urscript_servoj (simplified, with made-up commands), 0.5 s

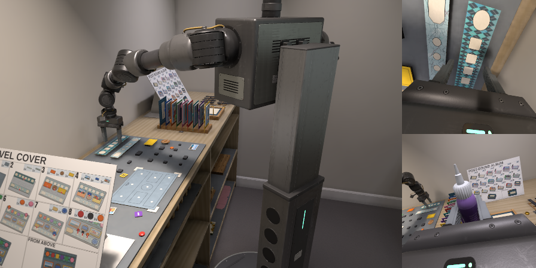R joints 46 72 -76 123 15 -13 -115, 555 -280 1164, 82 56 -14, 57 -82 0, 32. L joints 79 18 -124 33 -58 24 61, 653 369 903, 0 0 -100, 81 59 0, 68. Torso joints 882. Base. Camera -639 838 1467, 73 -57 -38, -62 -79 0
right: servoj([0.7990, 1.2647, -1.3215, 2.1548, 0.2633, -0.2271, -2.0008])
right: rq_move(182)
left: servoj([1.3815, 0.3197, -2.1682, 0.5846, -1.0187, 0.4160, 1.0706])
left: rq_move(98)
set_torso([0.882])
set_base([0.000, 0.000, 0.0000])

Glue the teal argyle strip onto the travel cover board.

right: servoj([0.7990, 1.2643, -1.3215, 2.1528, 0.2636, -0.2248, -2.0003])
right: rq_move(255)
left: servoj([1.3429, 0.2841, -2.2017, 0.5027, -0.9882, 0.4582, 1.0623])
set_base([0.000, 0.000, -0.0001])
